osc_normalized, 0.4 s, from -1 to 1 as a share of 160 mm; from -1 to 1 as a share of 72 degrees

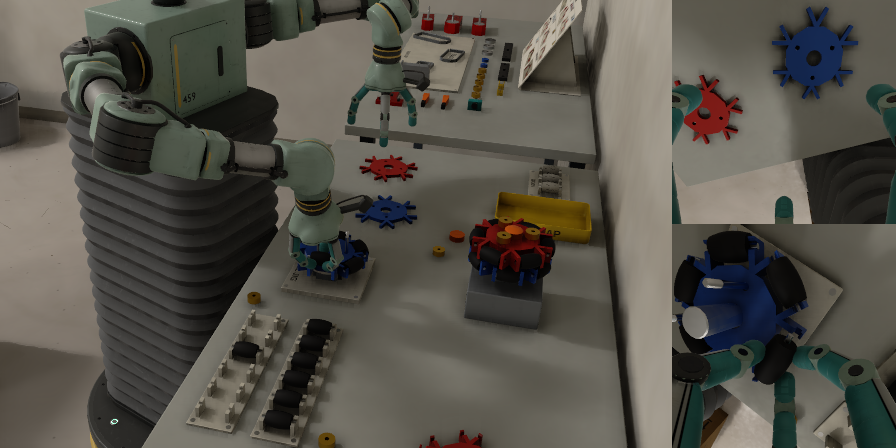R 481 -115 905, -12 32 -94, 33 -88 -34, 22, tips 0 -26 147, 13 9 148, -14 9 148. L 361 284 1000, 0 -1 -100, 55 -84 1, 139, tips 0 78 147, 67 -39 146, -67 -39 147. Base. Camera 1157 -1076 1651, -48 72 -50, 82 57 2

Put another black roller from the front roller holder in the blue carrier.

[0.004, -0.001, -0.047, 0.000, 0.000, 0.000, 0.89, 0.000, 0.000, 0.000, 0.000, 0.000, 0.000, 0.000, 0.000, 0.000, 0.000, 0.000, 0.000, 0.000, 0.000, 0.000, -0.95, 0.000, 0.000, 0.000, 0.000, 0.000, 0.000, 0.000, 0.000, 0.000, 0.000, 0.000, 0.000]
